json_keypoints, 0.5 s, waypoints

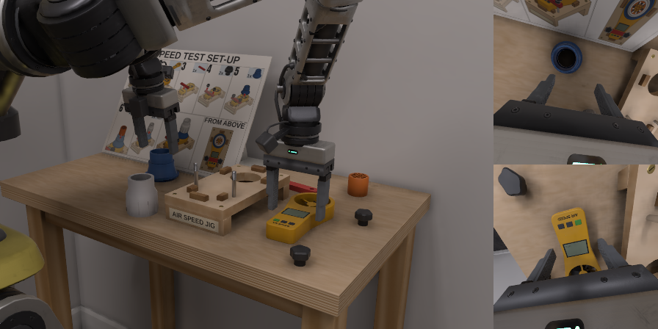R 393 -306 39, 0 0 -100, -5 100 0, 80. L 422 41 91, 17 0 -99, 0 -100 0, 75. Base. Camera -337 -677 369, 80 52 -30, 55 -84 1
{"right": {"points": [393.1, -306.7, 158.9, 395.6, -356.1, 38.7, 390.7, -256.2, 39.1]}, "left": {"points": [401.5, 41.1, 209.3, 422.3, -6.1, 91.0, 422.1, 88.9, 91.3]}, "base": [0.0, 0.0, 0.000]}

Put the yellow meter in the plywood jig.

{"right": {"points": [391.9, -305.0, 136.9, 393.5, -334.4, 16.8, 390.5, -274.5, 17.0]}, "left": {"points": [459.7, 71.6, 211.1, 460.2, 23.6, 91.3, 460.0, 118.6, 91.0]}}
